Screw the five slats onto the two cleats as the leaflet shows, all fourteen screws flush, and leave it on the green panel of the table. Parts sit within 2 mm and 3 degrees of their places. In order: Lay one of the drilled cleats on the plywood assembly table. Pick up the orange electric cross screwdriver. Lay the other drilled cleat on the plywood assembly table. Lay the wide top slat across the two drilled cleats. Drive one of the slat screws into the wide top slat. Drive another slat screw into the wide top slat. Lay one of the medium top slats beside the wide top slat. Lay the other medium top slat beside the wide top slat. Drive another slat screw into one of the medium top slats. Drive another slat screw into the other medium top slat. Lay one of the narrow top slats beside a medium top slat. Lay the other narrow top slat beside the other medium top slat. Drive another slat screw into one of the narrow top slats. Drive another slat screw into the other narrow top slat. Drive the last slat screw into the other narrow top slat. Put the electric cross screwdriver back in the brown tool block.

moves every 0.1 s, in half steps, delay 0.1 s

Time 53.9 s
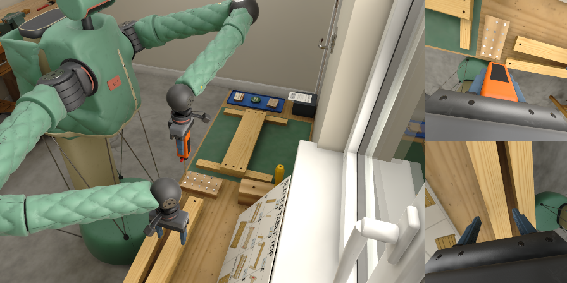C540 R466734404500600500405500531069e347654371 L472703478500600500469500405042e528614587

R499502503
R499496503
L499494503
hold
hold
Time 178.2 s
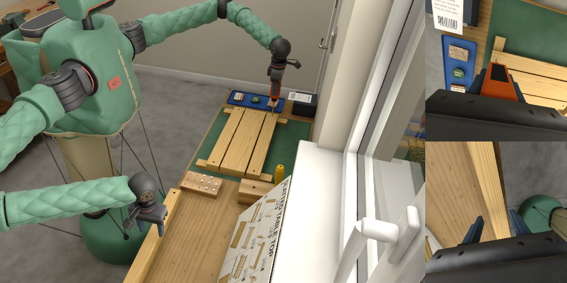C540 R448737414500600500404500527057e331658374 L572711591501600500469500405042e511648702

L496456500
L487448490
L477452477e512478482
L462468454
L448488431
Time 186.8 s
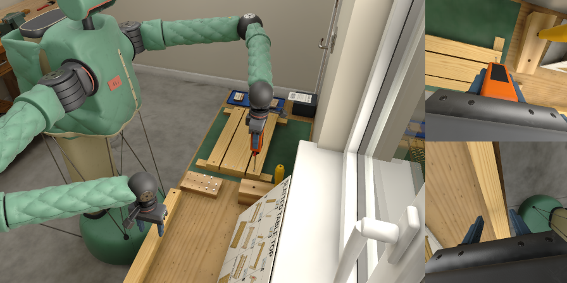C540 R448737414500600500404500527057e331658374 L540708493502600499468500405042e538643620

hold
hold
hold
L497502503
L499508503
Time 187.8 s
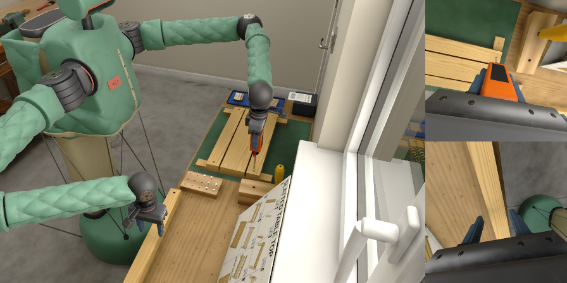C540 R448737414500600500404500527057e331658374 L540709493502600499468500405042e538643620

hold
hold
hold
hold
L499518503
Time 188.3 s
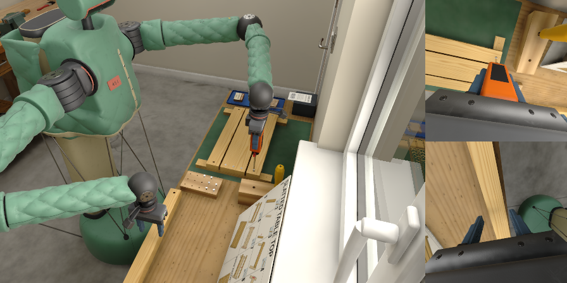C540 R448737414500600500404500527057e331658374 L540709493502600500469500405042e538644620

L499518503
L497518503
hold
L499518503
L499518503
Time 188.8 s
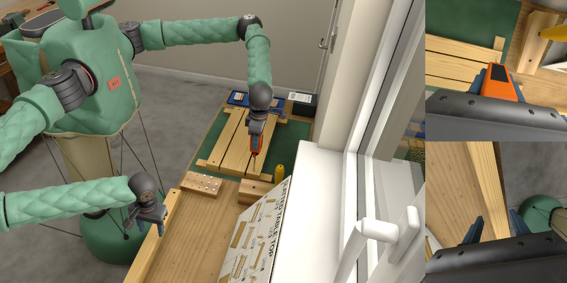C540 R448737414500600500404500527057e331658374 L540710493502600500469500405042e538644620

hold
L499518503
L499518503
hold
L497518503
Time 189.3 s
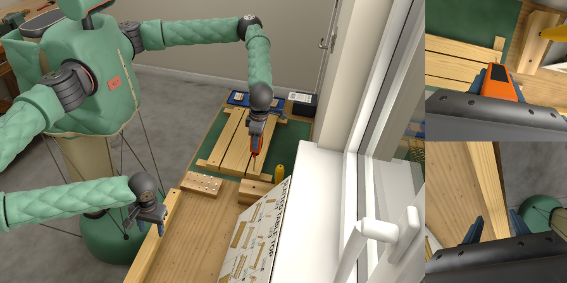C540 R448737414500600500404500527057e331658374 L540710493501600500469500405042e538644620

hold
L499518503
L499518503
L499518503
hold
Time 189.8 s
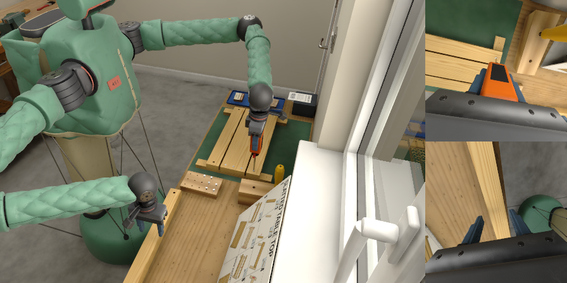C540 R448737414500600500404500527057e331658374 L540710493502600500469500405042e538645620

L499518503
L499518503
L499518503
L499518503
L499518503
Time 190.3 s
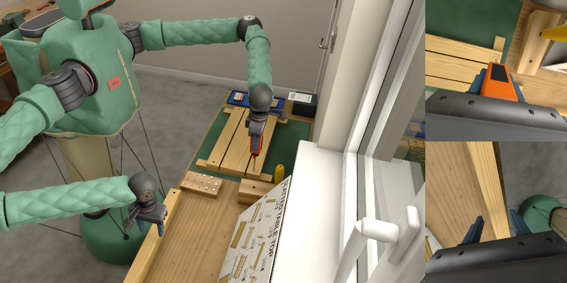C540 R448737414500600500404500527057e331658374 L540711493501600500469500405042e538645620

hold
L499518503
hold
hold
L497502503
L497486503
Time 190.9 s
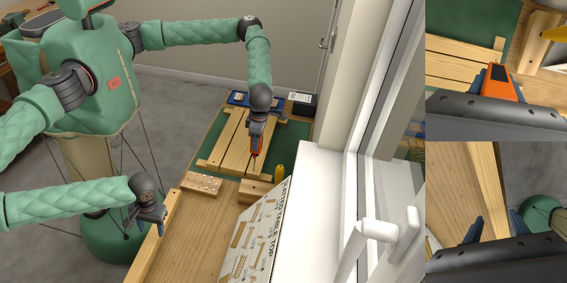C540 R448737414500600500404500527057e331658374 L540711493501600500470500405042e538645619

L499470503
L497456503
L486448502
L470454500
L447470495e498486481
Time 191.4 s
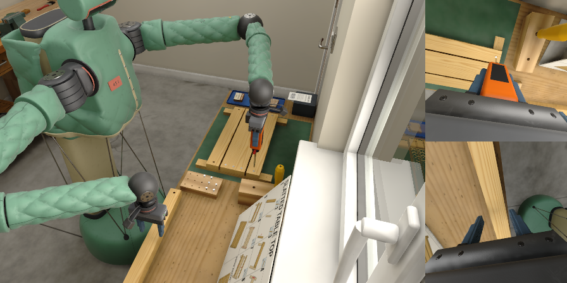C540 R448737414500600500404500527057e331658374 L539704493502600500468500405042e538642620

L427486493e498488477
L410494490
L401494489
L399496490
L402496491e498498461
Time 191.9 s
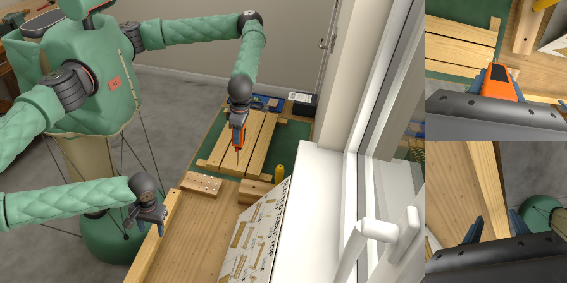C540 R448737414500600500404500527057e331658374 L520701491502600500468500405042e537638616

L404496490e497498453
L406496491e496500451
L418502493e497502458
L431510493e497508460
L457518497e499514474
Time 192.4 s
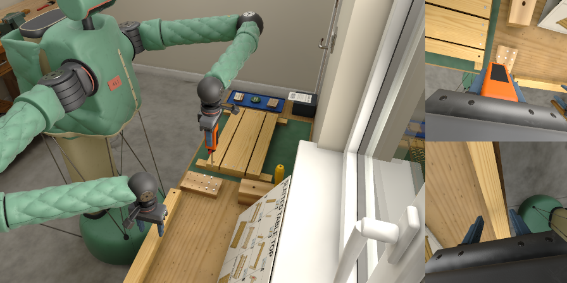C540 R448737414500600500404500527057e331658374 L496701488502600500468500405042e536637607

L478522501
L495516502
hold
hold
hold
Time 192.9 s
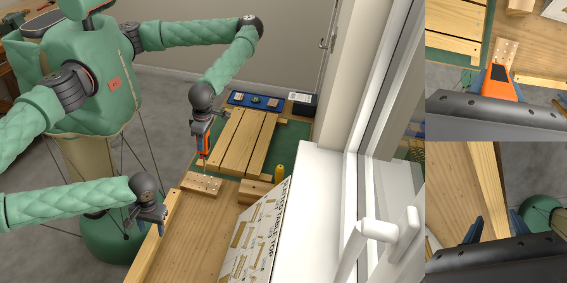C540 R449737414500600500404500527057e331658374 L490706487502600500468500405042e536639604

hold
L499506503
L499516503
L499520503
L499514503
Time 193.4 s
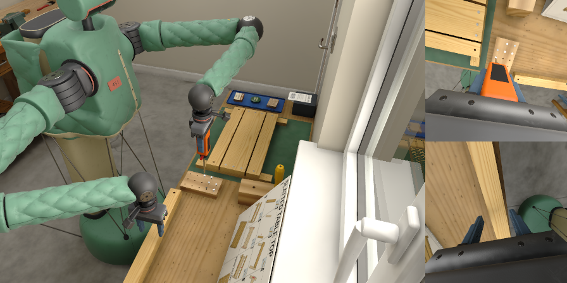C540 R448737414500600500404500527057e331659374 L490708487502600500468500405042e536640604

L497510503
L497506503
L499504503
L499504503
hold
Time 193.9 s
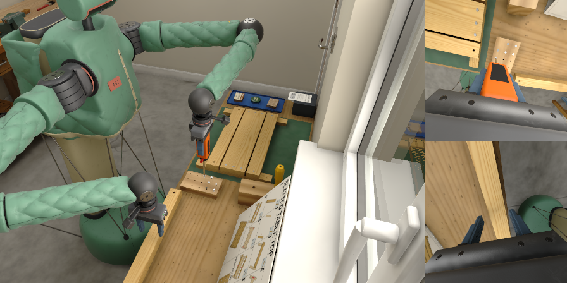C540 R448737414500600500404500527057e331658374 L490711487502600499468500405042e537642603

L499500503
L498496501
L498492501
L499484503
L499474503
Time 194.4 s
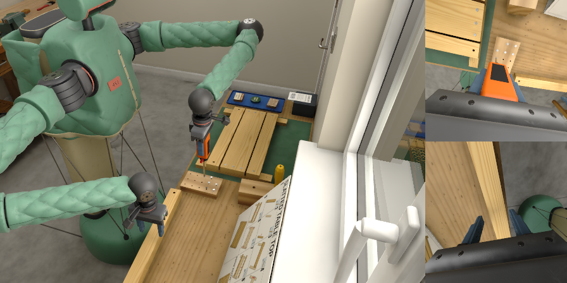C540 R448737414500600500404500527057e331659374 L490711487502600500468500405042e537642603

L497466503
L497460503
L499456503e497482493
L500452504e497476497
L503448512e497478503
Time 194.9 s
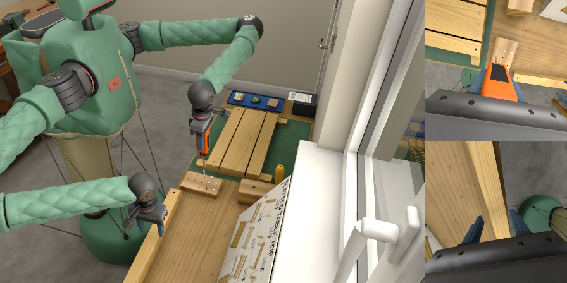C540 R448737414500600500404500527057e331658374 L490704487502600499468500405042e536638604

L509450525e499484518
L521462548e502490543
L529480570e504500568
L532494578e503506575
L532498571e501510567
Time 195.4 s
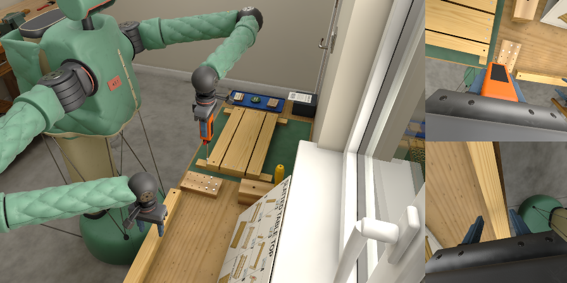C540 R448737414500600500404500527057e331658374 L494694495502600499468500405042e536633614

L521510548e502514543
L510518528
L503514512
hold
hold
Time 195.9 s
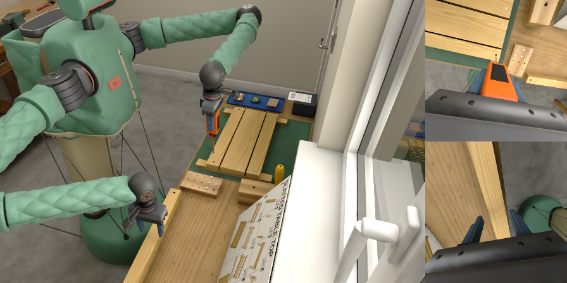C540 R448737414500600500404500527057e331658374 L499698507502600500468500405042e537635627

hold
hold
hold
L499510503
L499522503
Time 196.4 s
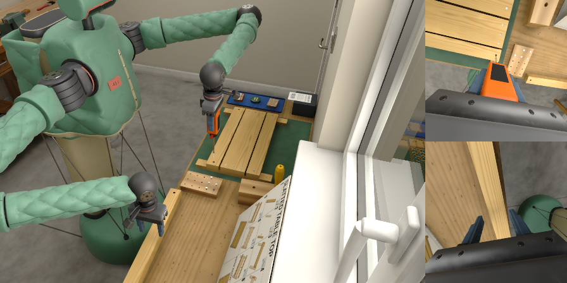C540 R448737414500600500404500527057e331658374 L499698507502600500468500405042e537635627

L499526503
L497520503
L497518503
L499518503
L499516503
